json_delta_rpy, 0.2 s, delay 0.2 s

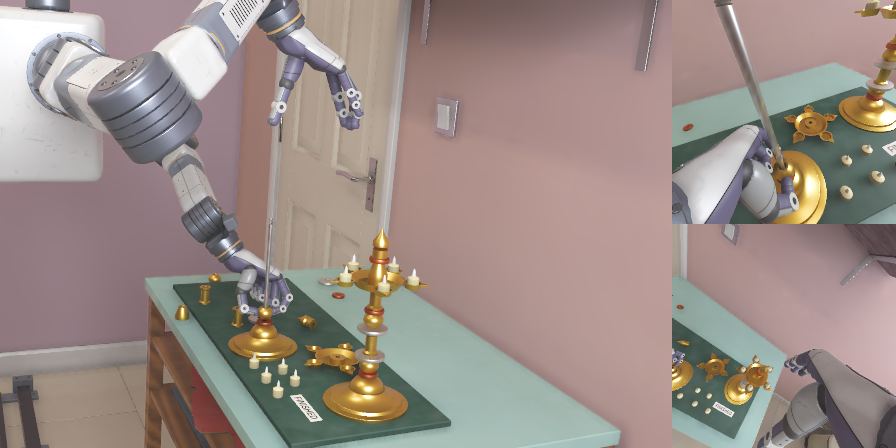R 392 -343 1293, 0 0 -100, 100 0 0, 96, tips 15 -12 123, 21 106 124, 4 106 125, -13 107 122, -28 104 102. L 438 -79 875, -3 -45 -89, -100 0 3, 14, tips 17 -26 107, 17 -66 108, 6 -45 63, -10 -43 56, -22 -42 51. Base. Camera -83 -1474 1440, 41 88 -24, 91 -40 8

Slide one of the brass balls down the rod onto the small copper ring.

{"left": {"position": {"x": 0.1, "y": -0.1, "z": -0.3}, "grip": 0.16, "thumb": {"thumb_x": -0.9, "thumb_y": 8.9, "thumb_z": 4.1}, "index": {"index_x": -1.0, "index_y": -9.2, "index_z": 2.2}}}
